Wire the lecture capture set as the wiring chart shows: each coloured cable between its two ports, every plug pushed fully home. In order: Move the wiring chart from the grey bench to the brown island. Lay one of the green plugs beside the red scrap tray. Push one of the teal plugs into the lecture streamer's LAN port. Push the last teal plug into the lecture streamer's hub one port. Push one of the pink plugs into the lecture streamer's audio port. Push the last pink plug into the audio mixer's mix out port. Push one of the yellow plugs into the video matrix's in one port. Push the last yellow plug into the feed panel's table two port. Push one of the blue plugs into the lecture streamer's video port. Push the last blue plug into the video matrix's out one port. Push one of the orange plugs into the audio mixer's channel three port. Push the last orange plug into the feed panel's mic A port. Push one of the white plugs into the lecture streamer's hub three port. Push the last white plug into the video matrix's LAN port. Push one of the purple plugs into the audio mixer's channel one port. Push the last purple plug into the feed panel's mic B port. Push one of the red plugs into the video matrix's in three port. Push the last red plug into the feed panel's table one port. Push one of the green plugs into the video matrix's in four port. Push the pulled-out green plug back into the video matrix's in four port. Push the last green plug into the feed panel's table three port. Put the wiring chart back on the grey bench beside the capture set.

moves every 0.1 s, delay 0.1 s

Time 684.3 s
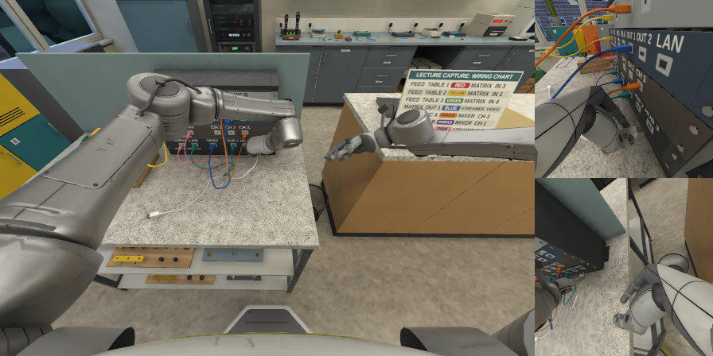C549 R557603368414543471502558581011t515531634i517570635m507547580r489543571e640535290 L492620397501585552600500497005t516467635i518440636m507451567r489454559e448543337 E500548

hold
L499499501501499499500
L499499503502497498500
L499499504503496498500
L499499504503496498500
L499499504503497498500
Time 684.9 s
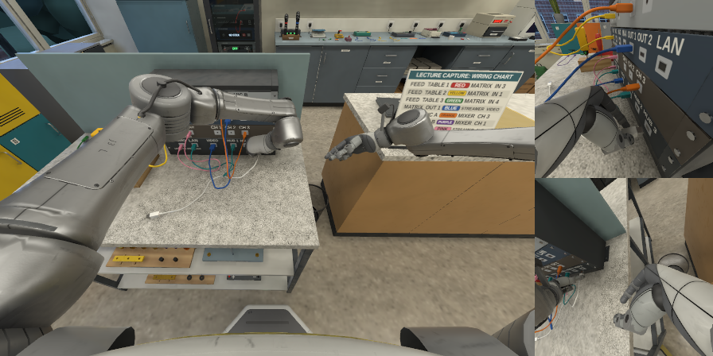C549 R557603368414543471502558581011t515531634i517570635m507547580r489543571e640535290 L492620398501584554600498501005t516467635i518440636m507451567r489454559e449544337 E500548

L498500504502498498500
L498500505501499499500t504483495i502518493m500500501r500500501
L499500505
L499499503
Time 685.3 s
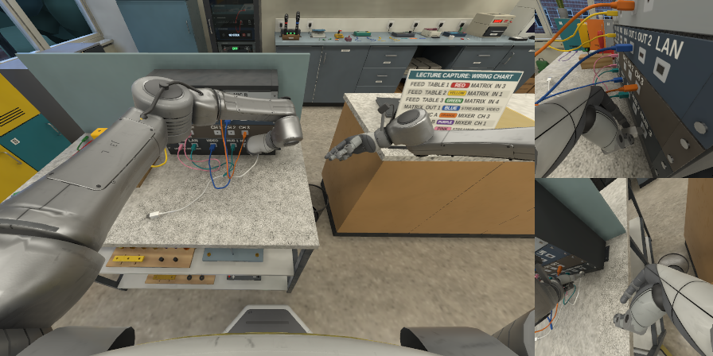C549 R557603368414543471502558581011t515531634i517570635m507547580r489543571e640535290 L492620401501583556600496504005t516467635i517440636m507451567r489454560e450545337 E500548

L499499500501500500500t504482494i503519492
Lt504478493i504522491
Lt505475492i505525489
Lt505476492i505523490
